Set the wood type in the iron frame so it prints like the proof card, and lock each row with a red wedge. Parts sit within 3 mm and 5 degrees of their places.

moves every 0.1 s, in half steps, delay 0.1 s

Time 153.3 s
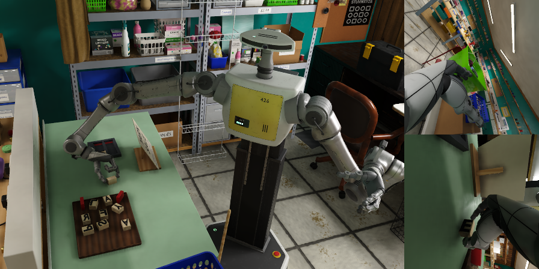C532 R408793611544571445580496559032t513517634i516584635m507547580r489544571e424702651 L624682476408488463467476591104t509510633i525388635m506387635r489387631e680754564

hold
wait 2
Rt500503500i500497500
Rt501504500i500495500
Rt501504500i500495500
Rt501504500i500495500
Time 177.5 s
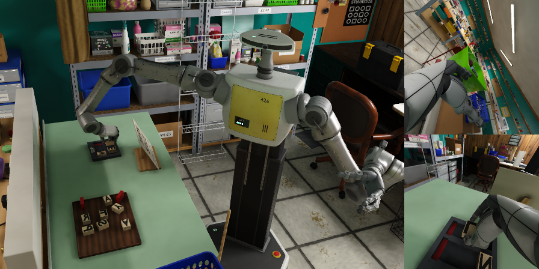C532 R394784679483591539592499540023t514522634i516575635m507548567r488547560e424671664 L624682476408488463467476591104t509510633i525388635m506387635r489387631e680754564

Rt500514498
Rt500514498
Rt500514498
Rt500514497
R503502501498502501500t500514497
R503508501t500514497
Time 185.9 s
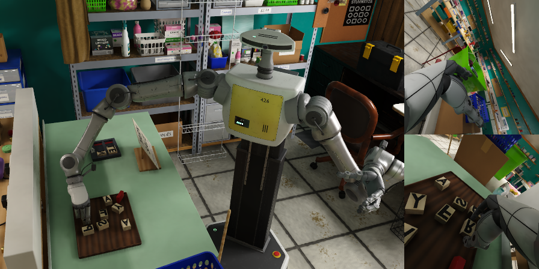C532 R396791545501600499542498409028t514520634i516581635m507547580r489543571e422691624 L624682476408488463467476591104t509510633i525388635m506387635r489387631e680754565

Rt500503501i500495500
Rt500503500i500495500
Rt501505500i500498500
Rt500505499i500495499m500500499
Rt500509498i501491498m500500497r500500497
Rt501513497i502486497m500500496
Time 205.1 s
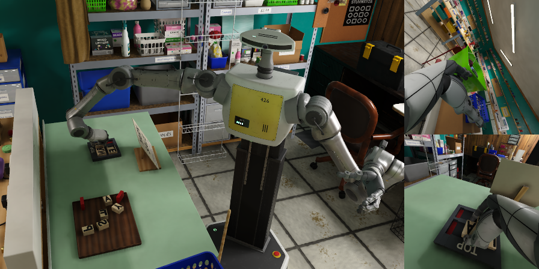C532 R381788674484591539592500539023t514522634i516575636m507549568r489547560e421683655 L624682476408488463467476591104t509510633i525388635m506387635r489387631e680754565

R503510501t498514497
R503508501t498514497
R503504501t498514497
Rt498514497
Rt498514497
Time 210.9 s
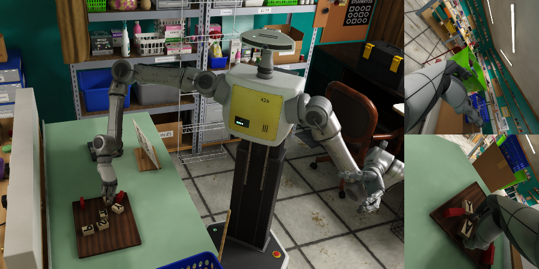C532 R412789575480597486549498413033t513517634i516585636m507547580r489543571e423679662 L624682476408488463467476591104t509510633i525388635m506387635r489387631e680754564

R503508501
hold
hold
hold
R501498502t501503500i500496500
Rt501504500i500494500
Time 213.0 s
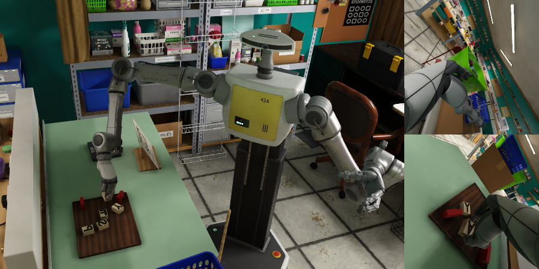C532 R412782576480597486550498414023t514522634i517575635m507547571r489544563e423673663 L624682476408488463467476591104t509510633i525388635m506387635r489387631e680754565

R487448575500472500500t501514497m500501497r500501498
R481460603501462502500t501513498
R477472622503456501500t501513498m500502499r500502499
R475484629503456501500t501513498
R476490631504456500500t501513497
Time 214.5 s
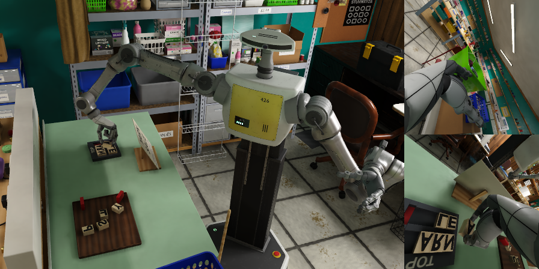C532 R395775666500598478600501507024t514522634i516575635m507549568r489547560e428665677 L624682476408488463467476591104t509510633i525388635m506387635r489387631e680754564

R479524599500458496500t501513497
R483526581499462496500t500513498
R491526561500468496500t500513498
R494526541499474498500t500513498
R498520522500484500500t500513498
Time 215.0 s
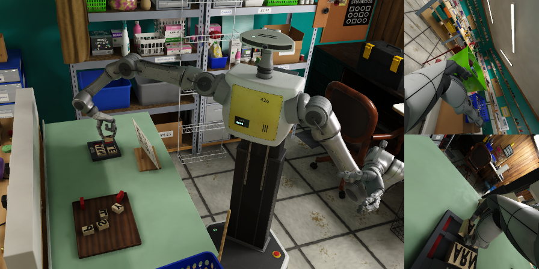C532 R391781684511597478594498535024t514522634i516575635m507549568r489547560e426676675 L624682476408488463467476591104t509510633i525388635m506387635r489387631e680754564

R500512511500492500500t500513498
R501504504t500513497
R503500501503498501500t500513497
R503498501t500513497
Rt500513498
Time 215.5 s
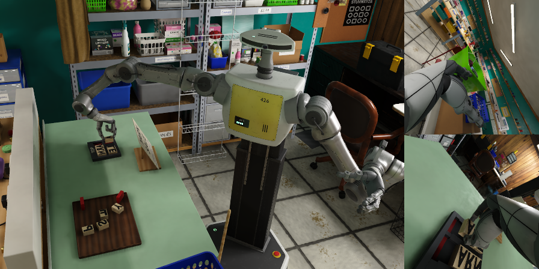C532 R391784686512597479592497540024t514522634i516575635m507549568r489547560e426680674 L624682476408488463467476591104t509510633i525388635m506387635r489387631e680754564

Rt500513498
Rt500513498
Rt500513498
Rt500513497
Rt500513497
R504498499498500501500t500513497
Rt500513498
R503496501t500513498
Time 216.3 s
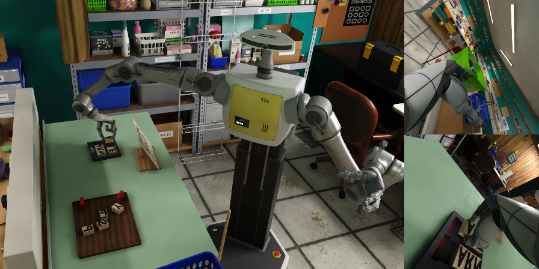C532 R391784686512597479592498540024t514522634i516575635m507549568r489547560e426680674 L624682476408488463467476591104t509510633i525388635m506387635r489387631e680754564

R503498501t500513498
R503502501t500513498
R504506499t500513497
R504508499t500513497
R504508500t500513497
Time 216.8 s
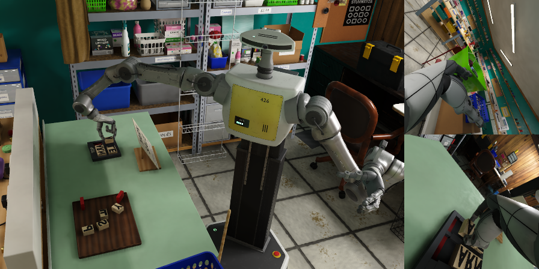C532 R391785686512597478592498540024t514522634i516575635m507549568r489547560e426680674 L624682476408488463467476591104t509510633i525388635m506387635r489387631e680754564

R503508501502502499500t500513498
R503510501t500513498
R503510501500500500500t500513498
R503510501t500513498
R503508501t500513498
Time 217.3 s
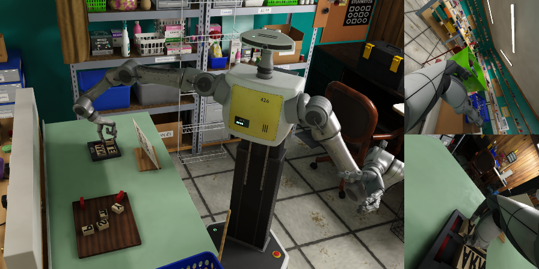C532 R391788686512597479592497540024t514522634i516575635m507549568r489547560e426684673 L624682476408488463467476591104t509510633i525388635m506387635r489387631e680754564

R502508499t500513497
R502508499t500513497
R503508501t500513497
R503504501t500513498
R503500501t499513498
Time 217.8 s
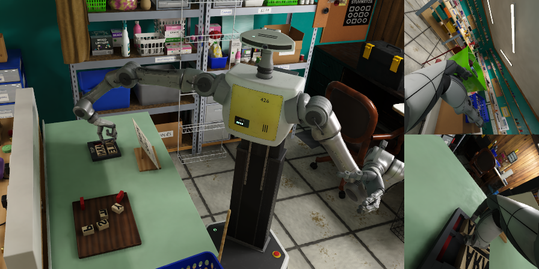C532 R391791686512597479592497540024t514522634i516575635m507549568r489547560e426687673 L624682476408488463467476591104t509510633i525388635m506387635r489387631e680754564

Rt499513498
Rt499513498
Rt499510498i501491498
R503500501t500503500i501497500
Rt500499500i500501500
hold
Rt500499500
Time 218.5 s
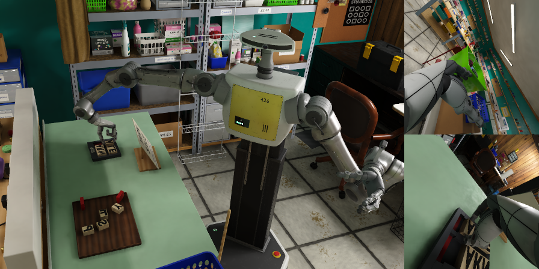C532 R391791686512597479592498540025t514521634i516577636m507549568r489547560e426686673 L624682476408488463467476591104t509510633i525388635m506387635r489387631e680754564

R502496499t500499500i500501500
R502488499t499496500i500503500
R502476499t499494500i500507500m500499503r500499503
R502464499m500498507r500499506
R498450490500502500500m500498508
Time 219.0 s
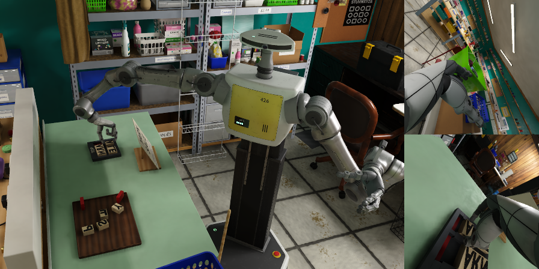C532 R391788686512597479592497540032t513517634i516582635m507548570r489546562e426682673 L624682476408488463467476591104t509510633i525388635m506387635r489387631e680754564

R495438476500508500500t500501500i500501500m500499508r500499506
R492436456503524501500t500502500r500498505
R490440433503540503500m499500503r500498504
R491450414503550503500
R491460403503554503500t500501500m500500501r500500501
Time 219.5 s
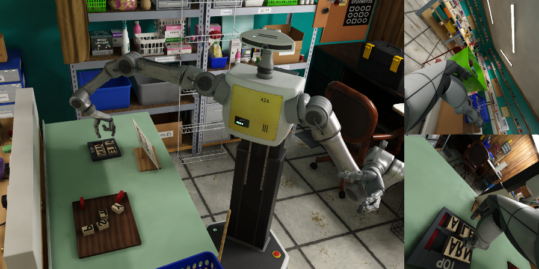C532 R389773675506598479598499521032t513517634i516584635m507547579r489544570e427670674 L624682476408488463467476591104t509510633i525388635m506387635r489387631e680754564

R494470398503554503500r500500501
R497478394503554503500
R500482391501556504500
R504486390501556504500
R506488391501556502500
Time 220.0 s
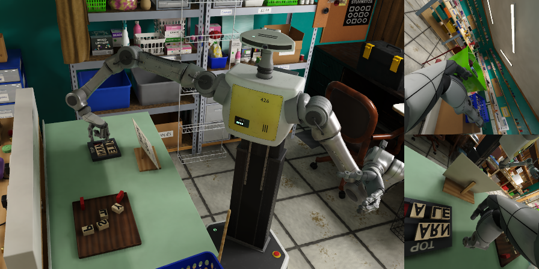C532 R386767648494598483596502473032t513517634i516584635m507547580r489544571e428663675 L624682476408488463467476591104t509510633i525388635m506387635r489387631e680754564

R509490388500556500500
R509494388498558501500
R512496389497558499500
R516498387497556499500
R518500389497556497500
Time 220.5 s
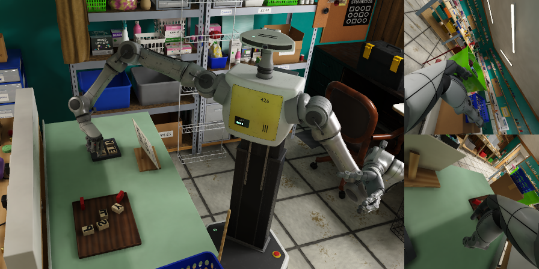C532 R388766622487599489575502433032t513517634i516584635m507547580r489544571e429660675 L624682476408488463467476591104t509510633i525388635m506387635r489387631e680754564

R521502390495556498500e494498485
R524504393495556498500
R525504395495556498500
R526506398496556495500
R529506400496556495500
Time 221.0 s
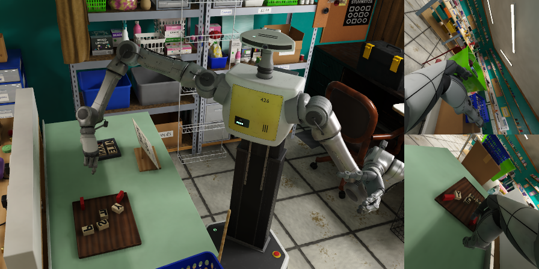C532 R392767594486599494534499406032t513517634i516584635m507547580r489544571e427660671 L624682476408488463467476591104t509510633i525388635m506387635r489387631e680754564

R529508401496554495500
R532510403498554494500
R533512406497554493500
R536514408497554493500
R537518411498556494500
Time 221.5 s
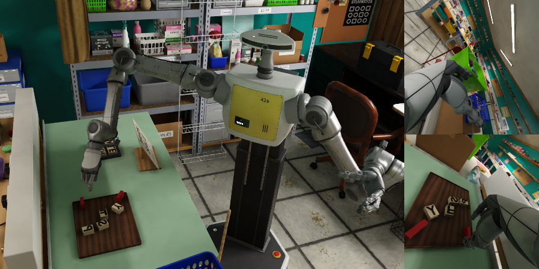C532 R401770567492600497481496402032t513517634i516584635m507547580r489544571e423670661 L624682476408488463467476591104t509510633i525388635m506387635r489387631e680754564

R540520413498556494500
R541522416498556494500
R542526423499556496500
R541528431499554496500
R535532446500548496500
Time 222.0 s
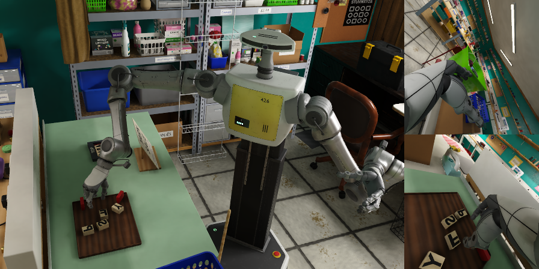C532 R410775545497600499437497422032t513517634i516584635m507547580r489544571e421687643 L624682476408488463467476591104t509510633i525388635m506387635r489387631e680754564

R530532459501540497500
R520530473500530500500
R513524484500522500500
R505516496500512500500
R504508499501506502500
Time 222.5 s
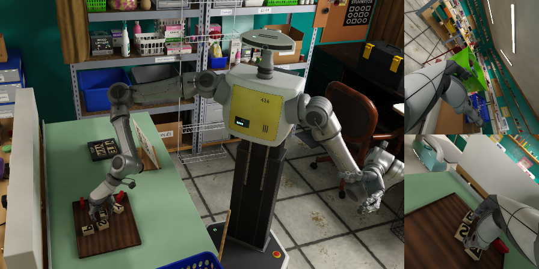C532 R416782537499600499418499443032t513517634i516584635m507547580r489544571e422697633 L624682476408488463467476591104t509510633i525388635m506387635r489387631e680754565

hold
R501500502500500500500
R499498503
hold
hold
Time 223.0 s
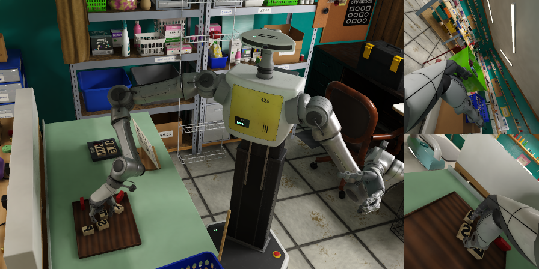C532 R416783537499600499416499445032t513517634i516584635m507547580r489544571e422698632 L624682476408488463467476591104t509510633i525388635m506387635r489387631e680754565

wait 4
R501506502
R502514499
R503520497
R503524497
R502524499
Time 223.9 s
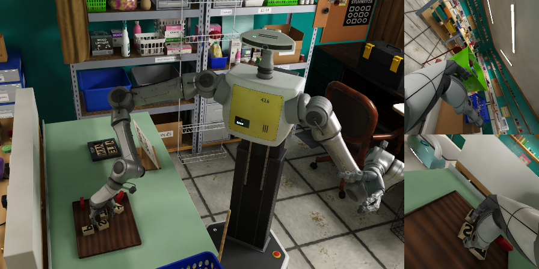C532 R416786536499600499416499445032t513517634i516584635m507547580r489544571e423701631 L624682476408488463467476591104t509510633i525388635m506387635r489387631e680754565

R503522501e504512488
R501516502
R501508502
hold
hold
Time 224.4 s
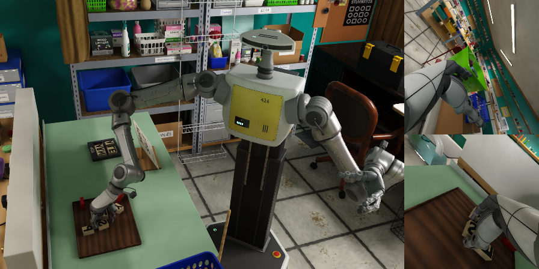C532 R416791536499600499417499445032t513517634i516584635m507547580r489544571e424703630 L624682476408488463467476591104t509510633i525388635m506387635r489387631e680754564

hold
Rt500503500i500496500
Rt501504500i500495500
Ri500495500
Rt501503500i500495500
Rt500503500i500495500
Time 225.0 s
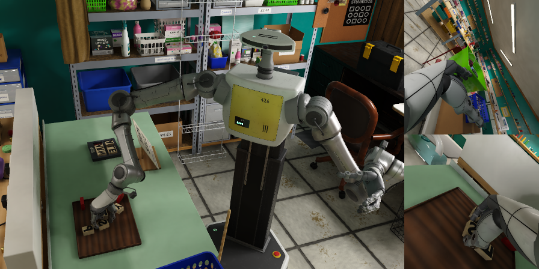C532 R416791536499600499417499445025t514521634i516579635m507547580r489544571e424703630 L624682476408488463467476591104t509510633i525388635m506387635r489387631e680754564

Rt501503500i500495500
Rt500501500i500498500
Rt500506499i501493499m500500499r500500498
Rt501511498i502489497m500500496r500500497
Rt501513498i502487497r500500497
R500496500t501514498i501487497m500500496r500500497
R500492500t501514497m500500497r500500497
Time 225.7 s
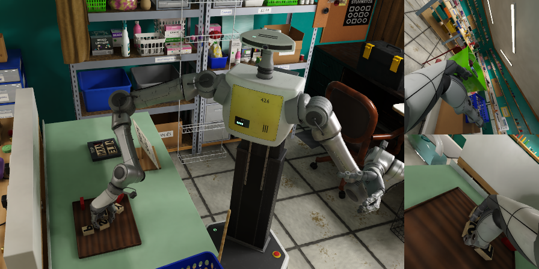C532 R416791536499600499417499445022t514522634i517576635m507547577r489544569e424703630 L624682476408488463467476591104t509510633i525388635m506387635r489387631e680754564

R501482502t501514497m500500497r500500497
R501470502t501514497m500500497r500500497
R500458506500496500500t501513497m500500497r500501497
R497448516498490501500t501513497m500500497r500501497
R496450525499476503500t501513497m500500497r500501497
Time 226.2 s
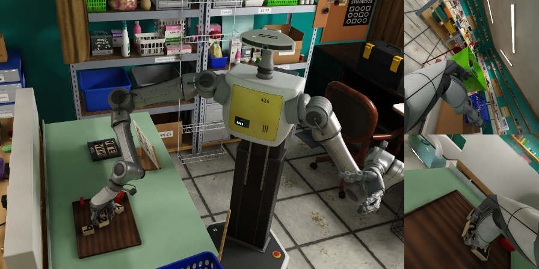C532 R416786536499600499417498444022t514523634i516576635m507547572r489544564e423700631 L624682476408488463467476591104t509510633i525388635m506387635r489387631e680754565

R495464532499458503500t501513498m500501498
R494478536497444503500t501513498m500501498r500501498
R493484539497438503500t501513498i502487497m500501499e496454557
R493486545496438506500t501513497m500501499r500502499e499454554
R494484551495438510500t501513497
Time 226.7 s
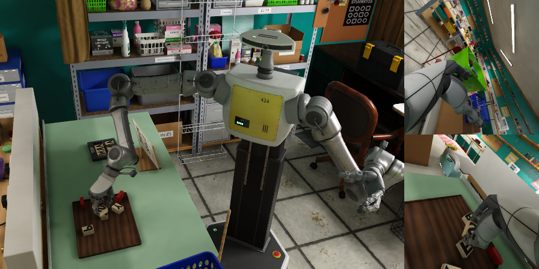C532 R414777544496600496448495415023t514523634i516576635m507548568r489546560e421686648 L624682476408488463467476591104t509510633i525388635m506387635r489387631e680754565

R491486563496440512500t501513497
R491488572497440514500t501513498
R488490581499442515500t501513498
R488492588501442519500t501513498
R486492593503442520500t501514497
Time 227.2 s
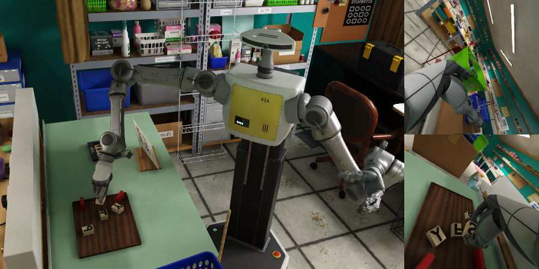C532 R412774561486598489499489401023t514523634i517576635m507549568r489547560e423677665 L624682476408488463467476591104t509510633i525388635m506387635r489387631e680753565

R486494601506444521500t501513497
R484496606510446522500t501513497
R484498611513448523500t501513498
R482498611517448522500t501513498
R481498616520450520500t501513498
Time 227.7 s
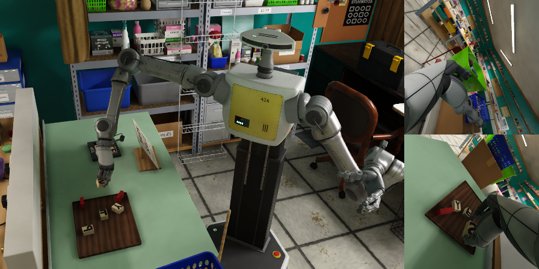C532 R407772584473595486543499410023t514523634i517576635m507549568r489547560e428670676 L624682476408488463467476591104t509510633i525388635m506387635r489387631e680753565

R480498618524454519500t501514497
R482500622525456516500t501514497
R480502623528456511500t501514497
R480502623529458508500t501513498
R477502626530458506500t501513498
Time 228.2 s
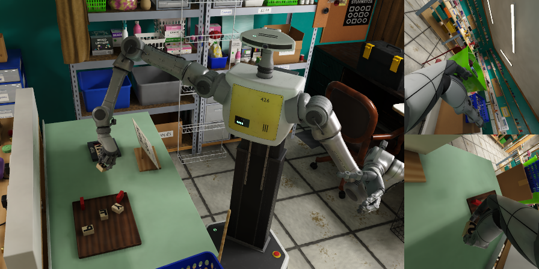C532 R402772613463593491574523437023t514523634i517576635m507549568r489547560e432656680 L624682476408488463467476591104t509510633i525388635m506387635r489387631e680753565

R477504626530460501500t501513497
R477504626530460495500t501514497
R477506628529462491500t501514497
R477506626527462486500t501513498
R475510627523462483500
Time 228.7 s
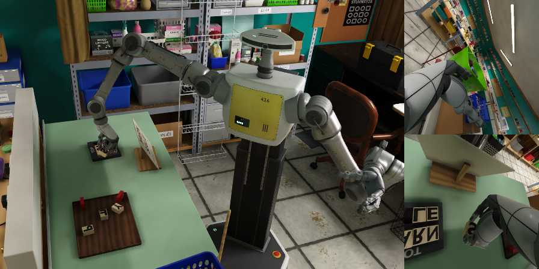C532 R396774648466594501592533479023t514523634i517576635m507549568r489547560e433653681 L624682476408488463467476591104t509510633i525388635m506387635r489387631e680753565

R474512625519462478500
R476514624516460475500t501514497
R476516620511460472500t501514497
R477518611505464473500
R481520597501466474500t501513497
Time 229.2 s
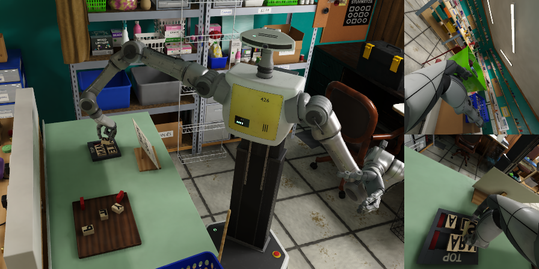C532 R390777679486599503598513516023t514523634i517576635m507549568r489547560e431668683 L624682476408488463467476591104t509510633i525388635m506387635r489387631e680753565

R485522580500470477500
R490520559500474483500
R495520538500480489500
R498516522500486496500
R500510511
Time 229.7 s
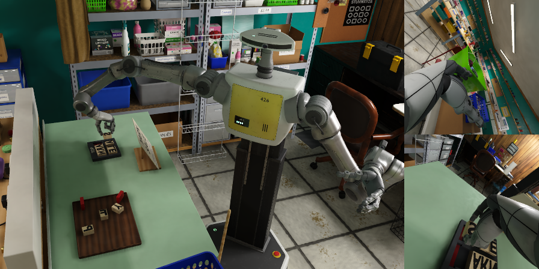C532 R387783694502600500593498538023t514523634i517576635m507549568r489547560e430683683 L624682476408488463467476591104t509510633i525388635m506387635r489387631e680753565

R500502506501498502500
R503500501
hold
hold
hold
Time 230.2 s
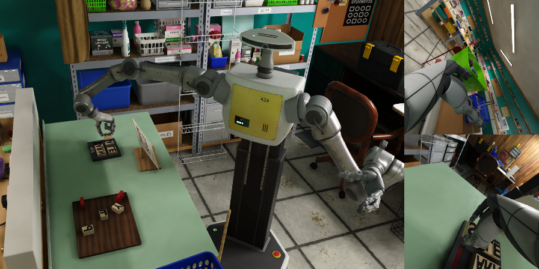C532 R387784695502600501592498539023t514523634i517576635m507549568r489547560e430683683 L624682476408488463467476591104t509510633i525388635m506387635r489387631e680753565

hold
hold
hold
R504498500
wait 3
R503498501
R504504500500502500500
R504508499
R503508497501504502500
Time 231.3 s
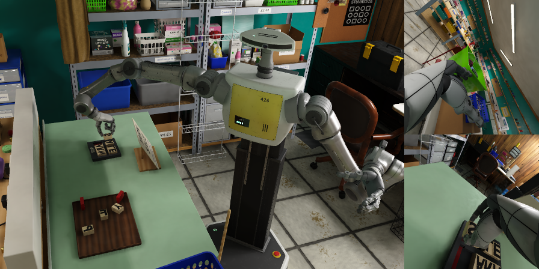C532 R387785695502600501592498539023t514523634i517576635m507549568r489547560e430684683 L624682476408488463467476591104t509510633i525388635m506387635r489387631e680753565

R505506496
R507504495
R508500493
R507498489
R507500489
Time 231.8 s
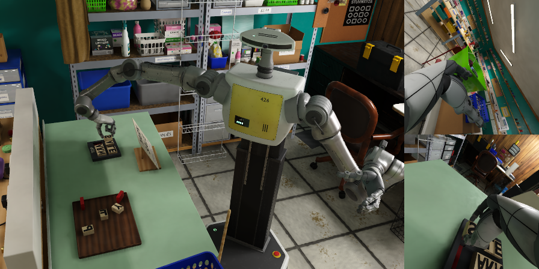C532 R388786693501600501593499537023t514523634i517576635m507549568r489547560e430684683 L624682476408488463467476591104t509510633i525388635m506387635r489387631e680753565

R507500489
R507500491
R507498491
R507500491
R507500491
